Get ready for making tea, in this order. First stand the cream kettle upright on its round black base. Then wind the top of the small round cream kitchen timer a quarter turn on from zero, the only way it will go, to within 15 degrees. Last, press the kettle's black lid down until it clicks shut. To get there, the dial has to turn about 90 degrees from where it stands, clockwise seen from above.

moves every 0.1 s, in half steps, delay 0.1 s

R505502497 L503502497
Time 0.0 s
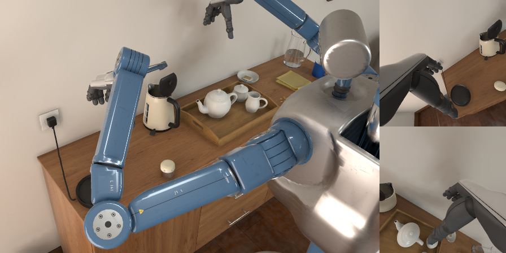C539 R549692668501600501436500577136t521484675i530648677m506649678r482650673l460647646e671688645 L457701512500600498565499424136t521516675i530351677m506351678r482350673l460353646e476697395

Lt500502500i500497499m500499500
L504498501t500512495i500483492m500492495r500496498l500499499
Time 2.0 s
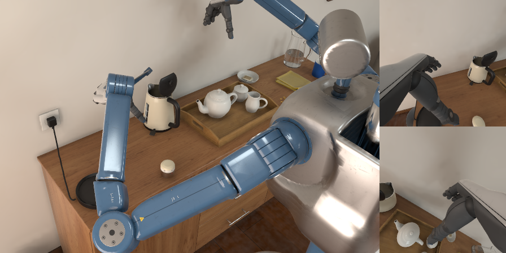C539 R549692669501600501436500577136t521484675i530648677m506649678r482650673l460647646e671688645 L460724550530587538573504432136t521528669i530341671m506342673r482341667l460344640e479728408

L507572599537488472500t500489503i500509503m500505501
L509574598535488474500t500499500i500500499m500499500
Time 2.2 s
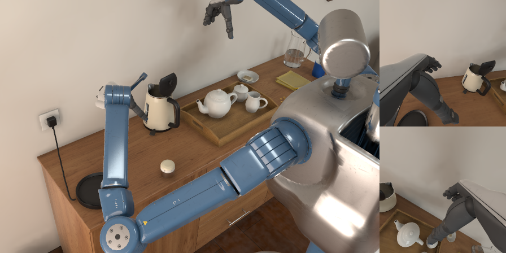C539 R549692669501600501436500577136t521484675i530648677m506649678r482650673l460647646e671688645 L460731561538578550576505435136t521524670i530345673m506344673r482341667l460344640e484739414

L508578603537488474500t500501500i500497499m500498500
L510580602537488474500
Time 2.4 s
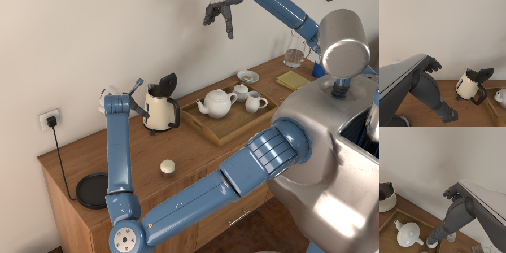C539 R549692668501600501436500577136t521484675i530648677m506649678r482650673l460647646e671688645 L461738572543567560578505438136t521524670i530344672m506342673r482341667l460344640e490750420

L513580599537488474500
L518582592533488474500
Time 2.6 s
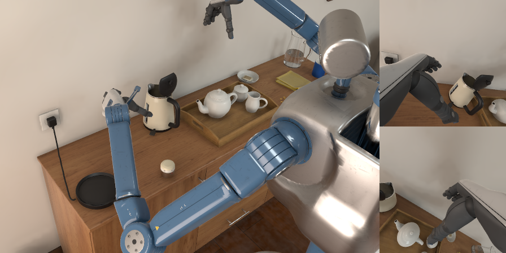C539 R549692669501600501436500577136t521484675i530648677m506649678r482650673l460647646e671688645 L462746583547555569581504441136t521525670i530342672m506342673r482341667l460344640e497761427

L524586583531488475500
L528586572530490477500
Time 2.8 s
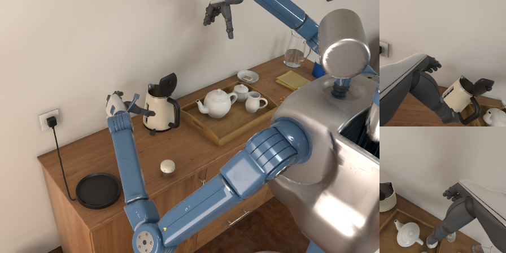C539 R549692669501600501436500577136t521484675i530648677m506649678r482650673l460647646e671688645 L464754593550542576583503444136t521525670i530342672m506342673r482341667l460344640e505770433

L532586561526490480500
L529574549523490483500
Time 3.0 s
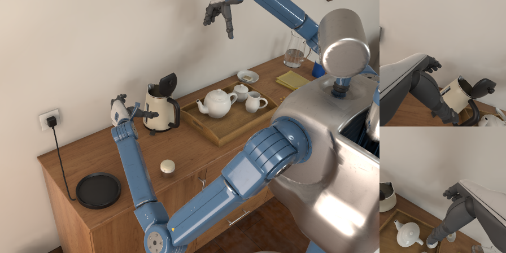C539 R549692669501600501436500577136t521484675i530648677m506649678r482650673l460647646e671688645 L466760598551533579584502445136t521525670i530342672m506342673r482341667l460344640e509773435

L528560537517492486500
L520542526512494491500
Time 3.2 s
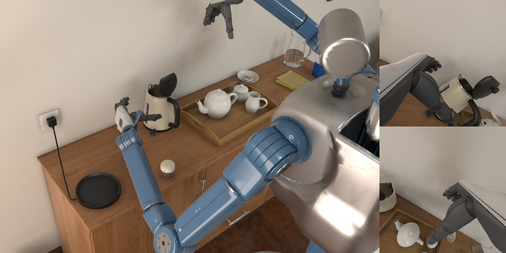C539 R549692669501600501436500577136t521484675i530648677m506649678r482650673l460647646e671688645 L469767603551524583585501448136t521525670i530342672m506342673r482341667l460344640e517779439

L516530517507496494500
L510516510503496497500
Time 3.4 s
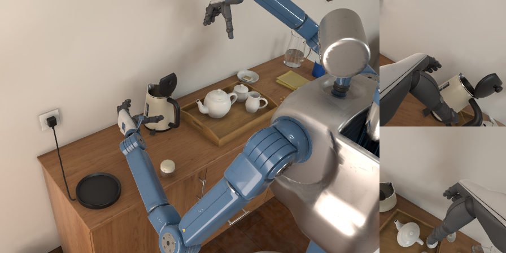C539 R549692668501600501436500577136t521484675i530648677m506649678r482650673l460647646e670688645 L471771606550518585586501449136t521525670i530342672m506342673r482341667l460344640e522782442

hold
hold
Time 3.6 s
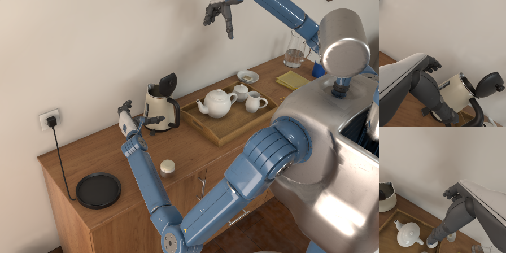C539 R549692668501600501436500577136t521484675i530648677m506649678r482650673l460647646e670688645 L471772607549517585587500450136t521525670i530342672m506342673r482341667l460344640e523782442

L504498501500500500500
L510500508
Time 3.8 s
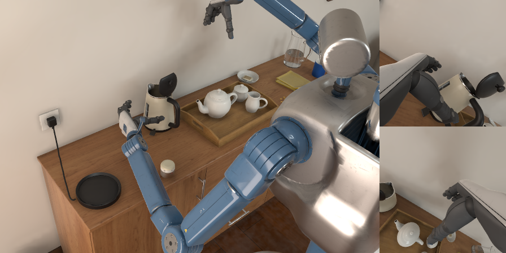C539 R549692668501600501436500577136t521484675i530648677m506649678r482650673l460647646e670688645 L471772607549517585587500450136t521525670i530342672m506342673r482341667l460344640e523782443

L517504521
L527508539
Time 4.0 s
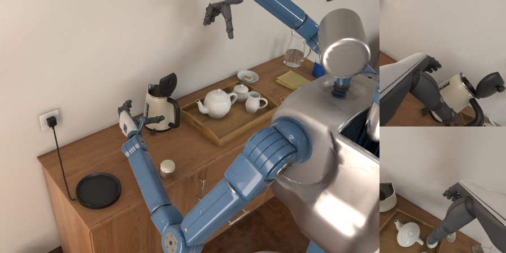C539 R549692668501600501436500577136t521484675i530648677m506649678r482650673l460647646e670688645 L472772609549517585587500450136t521525670i530342672m506342673r482341667l460344640e524783444

L537512556
L543512566
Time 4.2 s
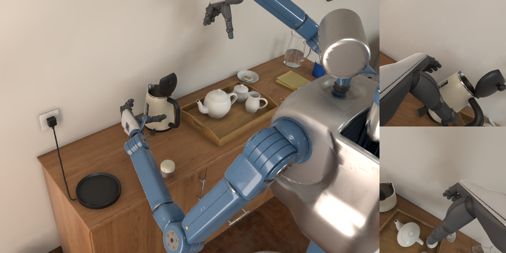C539 R549692668501600501436500577136t521484675i530648677m506649678r482650673l460647646e670688645 L474773612549517585586500450136t521525670i530342672m506342673r482341667l460344640e524783446

L545510568
L543502564
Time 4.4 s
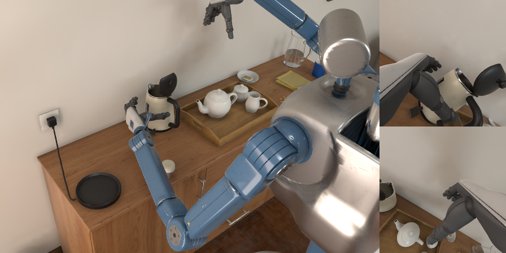C539 R549692669501600501436500577136t521484675i530648677m506649678r482650673l460647646e670688645 L479775621550517585586500450136t521525670i530342672m506342673r482341667l460344640e528785456

L541502557t500497501i500503501m500503501r500501501l500502501
L535498548t500494503i500506503m500506503r500504503l500505503
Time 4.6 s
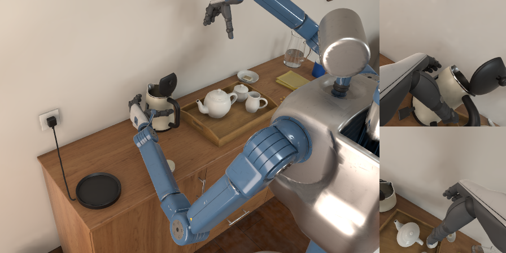C539 R549692669501600501436500577136t521484675i530648677m506649678r482650673l460647646e670688645 L483775628550517585586500450136t521524670i530343672m506342673r482341667l460345640e530785461

L528498537t500491505i500509505m500509505r500508505l500508505
L522498524t500490505i500510505m500510504r500510504l500508505
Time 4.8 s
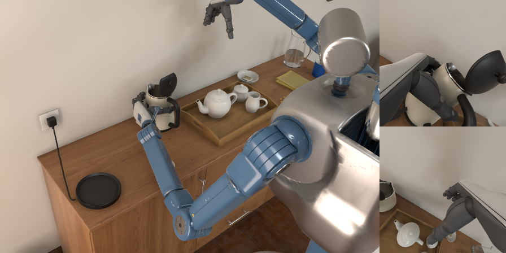C539 R549692669501600501436500577136t521484675i530648677m506649678r482650673l460647646e670688645 L485775632549517585586500450136t521520673i530347675m506347676r482345670l460349643e532785465

L515498513t500490503i500511503m500511501r500511503l501508505
L510498506t501499500i500511501m500511500r500510501l501507504
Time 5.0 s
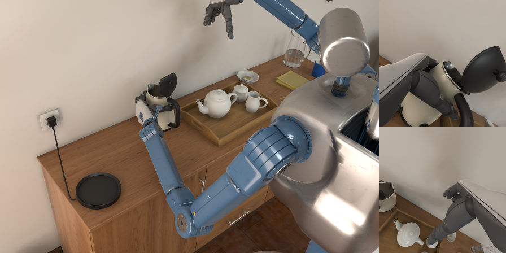C539 R549692668501600501436500577136t521484675i530648677m506649678r482650673l460647646e670688645 L486775633549517585586500450136t521516675i530355678m506355678r482352672l460355647e533786466

Li500501500m500511500r500510500
Lm500506500r500510500l500503502
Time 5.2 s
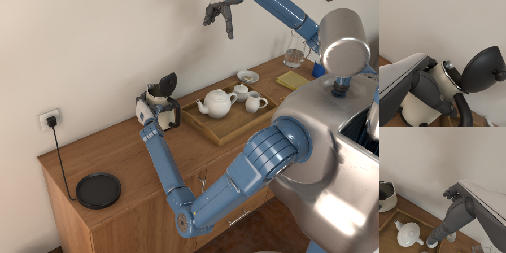C539 R549692668501600501436500577136t521484675i530648677m506649678r482650673l460647646e670688645 L486775634549517585587500450134t521516675i530360678m506361678r482359673l461359649e533786467

L506500501t500495501i500505501m500502500r500502500l500503502
Lt500478505i500516502m500505501r500504501l500505503
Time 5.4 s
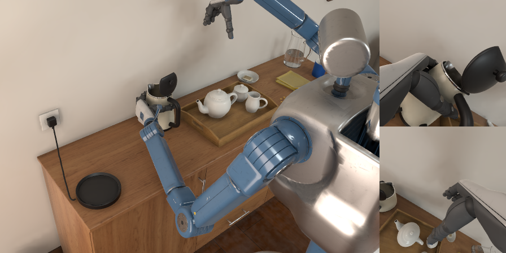C539 R549692669501600501436500577136t521484675i530648677m506649678r482650673l460647646e670688645 L486775634549517585587501450135t522517674i530358678m506363678r482361672l461360650e533785467

Lt500462506i500523503m500509501r500506501
Lt500460505i500519502m500511501r500507501l500502501
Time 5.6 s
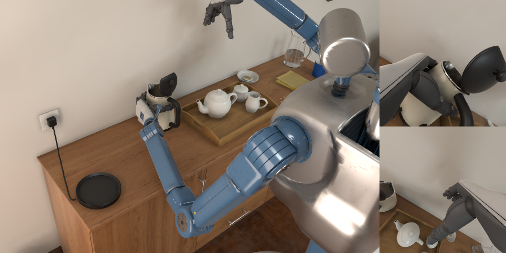C539 R549692669501600501436500577136t521484675i530648677m506649678r482650673l460647646e670688645 L486775634549517585587501450127t522512676i530366679m506363678r482361673l461362650e533786467

L506500501t500457505i500523500m500517499r500507501l500499500
Lt500458505
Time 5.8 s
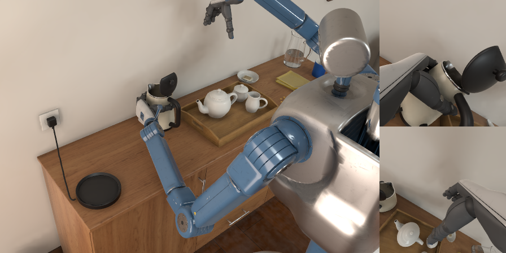C539 R549692669501600501436500577136t521484675i530648677m506649678r482650673l460647646e670688645 L487775634549517585587501450124t522510676i530366679m506363678r482361673l461361650e533786467

Lt499459505r500508501l500503502
Ll500504502
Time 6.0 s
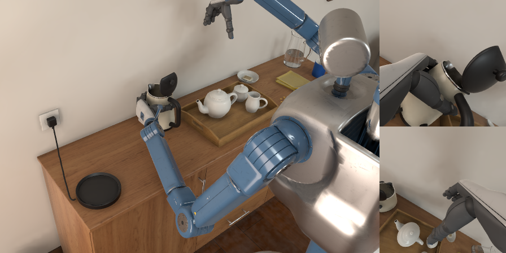C539 R549692668501600501436500577136t521484675i530648677m506649678r482650673l460647646e670688645 L487775634549518585587501450125t523512676i530367678m506363678r482361673l461361650e534786467

Lt499457505r500507501l500503501
L504498499l500499500
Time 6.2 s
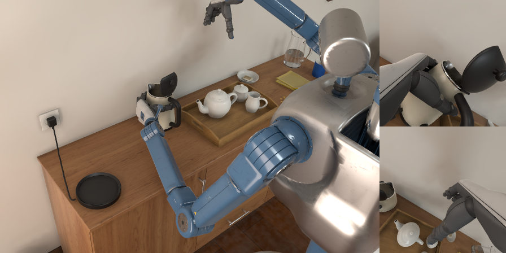C539 R549692669501600501436500577136t521484675i530648677m506649678r482650673l460647646e670688645 L487775634549518585587501450126t523512676i530367678m506364678r482362673l461362650e534786467

L504494499t498456505l500503501
R504500499 L503488497i499521501l500504502
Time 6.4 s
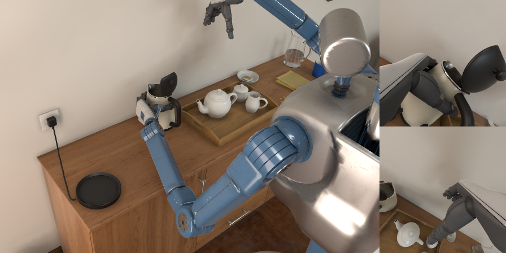C539 R549692669501600501436500577136t521484675i530648677m506649678r482650673l460647646e670688645 L487775634549518585587501450126t523513676i530367678m506364678r482362673l460362651e534786467

L503476495
L503462493
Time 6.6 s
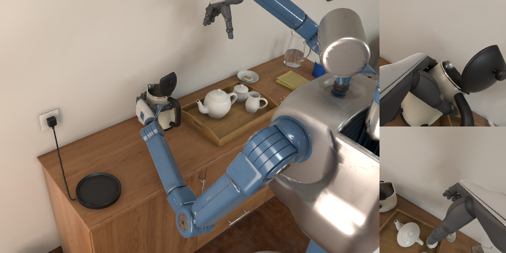C539 R549692669501600501436500577136t521484675i530648677m506649678r482650673l460647646e670688645 L486774634549518586587501450126t522512676i529367678m505364678r482362673l460363651e534786467

L501450484l502503501
L496444470
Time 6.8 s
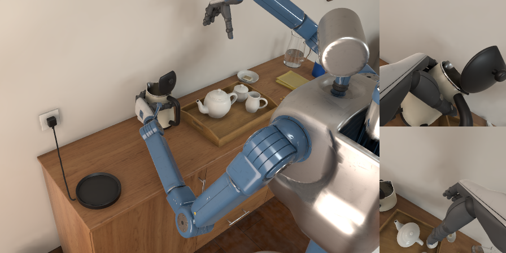C539 R549692669501600501436500577136t521484675i530648677m506649678r482650673l460647646e670688645 L485769633549517586587501450126t520512676i529367678m505363678r482361673l460362651e533786466

R505498497 L487450452500500498500
L480460435500496498500
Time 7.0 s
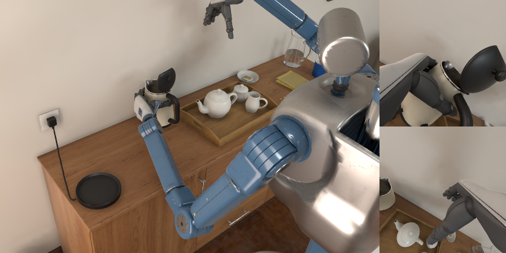C539 R549692669501600501436500577136t521484675i530648677m506649678r482650673l460647646e670688645 L483764628548517586587501451126t521512676i529367678m505364678r482362673l460362651e532786464

L475478422498494498500
L469484413500494500500
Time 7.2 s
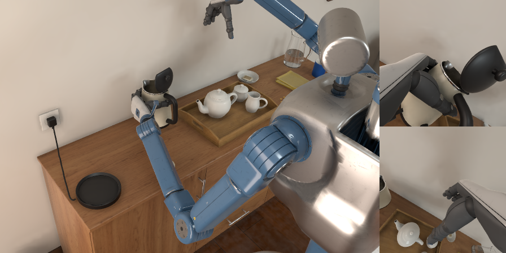C539 R549692668501600501436500577136t521484675i530648677m506649678r482650673l460647646e670688645 L480762620546518587588500453126t521512676i529367678m505364678r482362673l460362651e533787458

L465492405500492500500
L464496401500490498500
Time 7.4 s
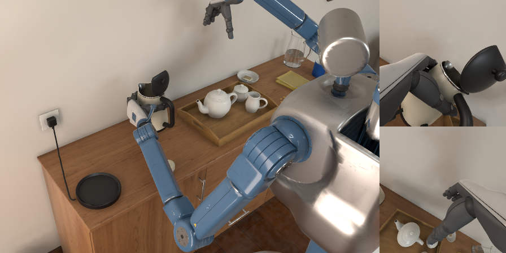C539 R549692668501600501436500577136t521484675i530648677m506649678r482650673l460647646e670688645 L476761610543517589590501456126t521512676i529367678m505364678r482362673l460362651e533787450

L464498399500490498500
L462496400500490500500
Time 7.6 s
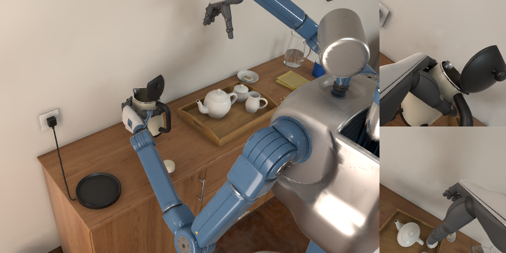C539 R549692668501600501436500577136t521484675i530648677m506649678r482650673l460647646e670688645 L471761599539517590592500460126t521512676i529367678m505364678r482362673l460362651e535788442

L462496400500488500500
L462498400500488498500
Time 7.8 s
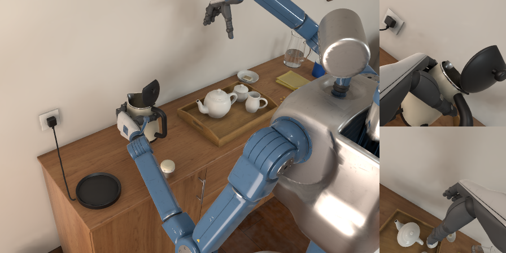C539 R549692668501600501436500577136t521484675i530648677m506649678r482650673l460647646e670688645 L466761589535517592593501464126t521512676i529367678m505364678r482362673l460362651e536788434

L464498401500488498500
L462498402500490498500
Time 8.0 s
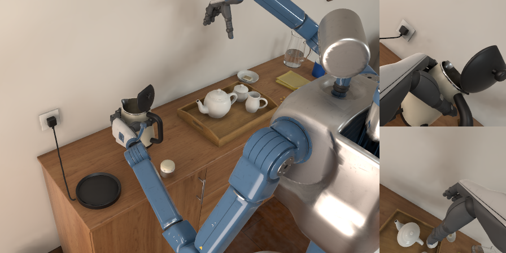C539 R549692669501600501436500577136t521484675i530648677m506649678r482650673l460647646e671688645 L462761578531517594595501469126t521512676i529367678m505364678r482362673l460362651e538788426

L462498402500490498500
L460498398500488498500
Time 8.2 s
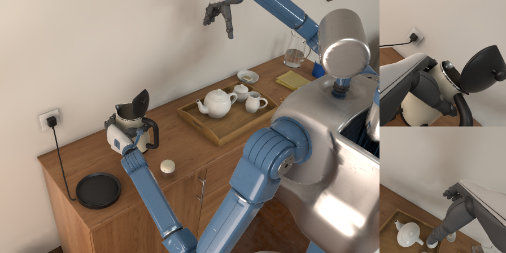C539 R549692668501600501436500577136t521484675i530648677m506649678r482650673l460647646e671688645 L457761568527517595596500473126t521512676i529367678m505364678r482362673l460362651e539786418

L462496400500488500500
L465498405498488500500t499457505i500522501r501507501
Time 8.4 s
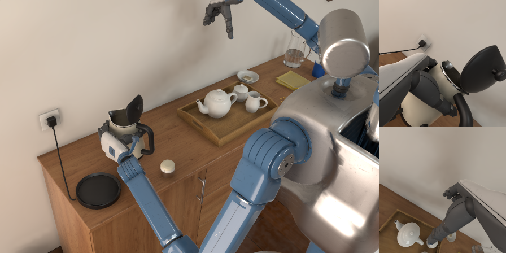C539 R549692668501600501436500577136t521484675i530648677m506649678r482650673l460647646e671688645 L453761558522517596597501477126t521512676i529367678m505364678r482362673l460362651e541785410

L471498420498490498500
L476496438500492498500
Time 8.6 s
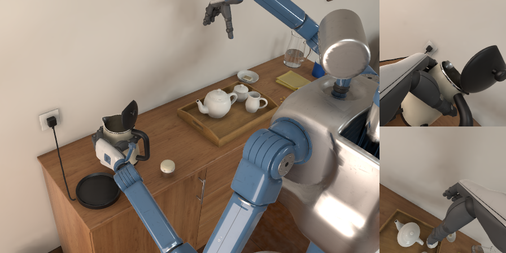C539 R549691668501600501436500577136t521484675i530648677m506649678r482650673l460647646e671688645 L450761550519518597598501480126t521512676i529367678m505364678r482362673l460362651e542784407

L484496456
L492498473500496498500
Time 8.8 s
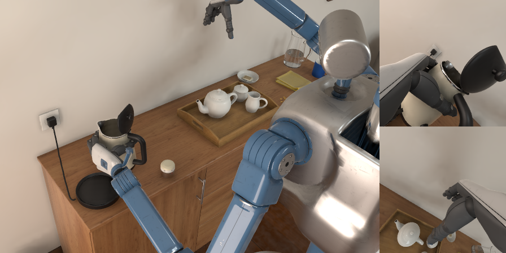C539 R549691668501600501436500577136t521484675i530648677m506649678r482650673l460647646e671688645 L446761543517517597599501483126t521512676i529367678m505364678r482362673l460362651e543782401

L497500488e479496509
Le476498513
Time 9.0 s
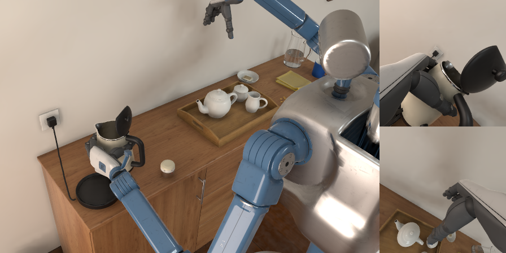C539 R549692668501600501436500577136t521484675i530648677m506649678r482650673l460647646e671688645 L446761542516517597599500484126t521512676i529367678m505364678r482362673l460362651e544782400

hold
hold
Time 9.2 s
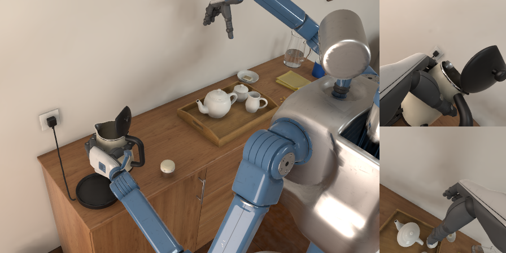C539 R549692669501600501436500577136t521484675i530648677m506649678r482650673l460647646e671688645 L446761542516517597599500484126t521512676i529367678m505364678r482362673l460362651e544782401

hold
hold
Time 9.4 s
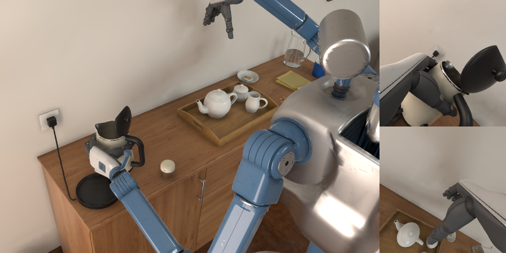C539 R549692669501600501436500577136t521484675i530648677m506649678r482650673l460647646e671688645 L445761542516517597599500484126t521512676i529367678m505364678r482362673l460362651e544782400

L508496498
L510496498
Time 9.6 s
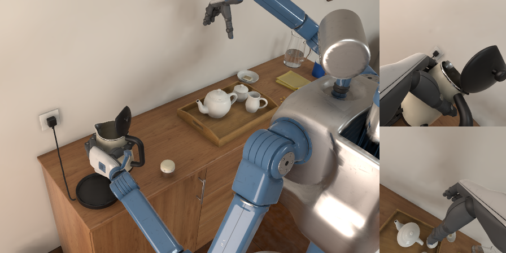C539 R549692669501600501436500577136t521484675i530648677m506649678r482650673l460647646e671688645 L446761542516517597599500484126t521512676i529367678m505364678r482362673l460362651e544782400

L508496498
L506496499
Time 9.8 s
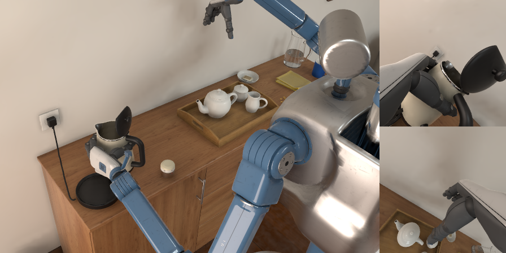C539 R549692668501600501436500577136t521484675i530648677m506649678r482650673l460647646e671688645 L446761542516517597599500484126t521512676i529367678m505364678r482362673l460362651e545782400

hold
hold
L500498492
